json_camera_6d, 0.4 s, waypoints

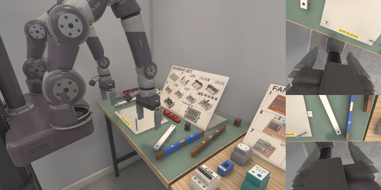R 25 110 655, 6 92 38, 67 25 -70, 94. L -198 31 900, 6 92 38, 67 25 -70, 94. Base. Camera 1361, -6 -92 -38
{"right": {"position": [0.025, 0.110, 0.655], "rotation": [0.743, -0.293, 0.601, 0.667, 0.250, -0.702], "gripper": 0.094}, "left": {"position": [-0.198, 0.031, 0.900], "rotation": [0.743, -0.294, 0.601, 0.667, 0.249, -0.703], "gripper": 0.094}, "base": [0.000, 0.000, 0.000]}

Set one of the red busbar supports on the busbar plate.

{"right": {"position": [0.025, 0.109, 0.658], "rotation": [0.743, -0.291, 0.603, 0.667, 0.248, -0.703], "gripper": 0.094}, "left": {"position": [-0.199, 0.031, 0.902], "rotation": [0.743, -0.292, 0.602, 0.666, 0.247, -0.703], "gripper": 0.094}, "base": [0.082, 0.086, -0.168]}
